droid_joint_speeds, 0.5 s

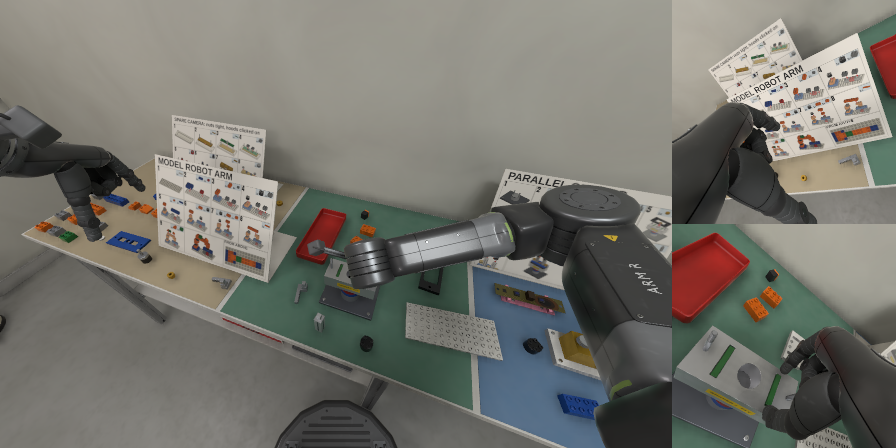R joints 85 26 -105 121 45 -96 119, 401 -73 964, 1 -1 -100, 94 -35 1, 26, tips 16 18 124, 15 75 126, 7 45 63, -10 43 56, -22 41 51. L joints 81 84 -48 124 84 -89 39, 371 361 1210, 0 0 -100, -100 0 0, 72, tips 15 12 123, 15 -105 124, 6 -44 74, -10 -40 66, -21 -39 60. Torso joints 375. Base. Head 0 45. Camera 73 2 1470, 71 0 -71, 0 -100 0

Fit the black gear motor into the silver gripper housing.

[0.02, 0.01, 0.03, 0.02, 0.03, -0.02, -0.01, 0.68, -0.002, -0.001, 0.000, 0.000, 0.003, 0.000, 0.000, -0.001, 0.020, 0.000, -0.003, 0.011, 0.001, -0.003, 0.012, -0.03, 0.02, -0.02, -0.02, -0.02, 0.04, -0.02, 0.34, 0.000, -0.011, 0.003, -0.001, 0.023, 0.003, 0.000, 0.000, 0.000, 0.000, 0.000, 0.000, 0.000, 0.000, 0.000, 0.000, 0.000, 0.000, 0.000, 0.00, 0.00]
